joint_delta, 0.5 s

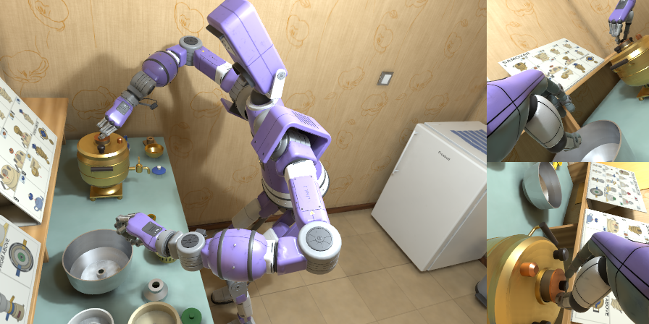R joints 141 63 -122 117 65 -28 -16, 566 -197 263, 62 -18 -76, 30 96 1, 15, tips 15 26 124, 15 68 125, 7 44 70, -10 41 63. L joints 46 78 -39 110 163 -16 -95, 509 233 201, 46 -45 -77, -54 54 -64, 34, tips 15 -23 124, 24 -71 125, 6 -71 125, -10 -40 66. Torso joints 419. Base. Camera 527 893 909, -35 -75 -56, -93 32 16

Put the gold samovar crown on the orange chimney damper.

R519508505515520482492501t500499500i500500500m499500504r500499503 L498500501501501500499499t500500500i500500500m500499500r500500500 B500500500
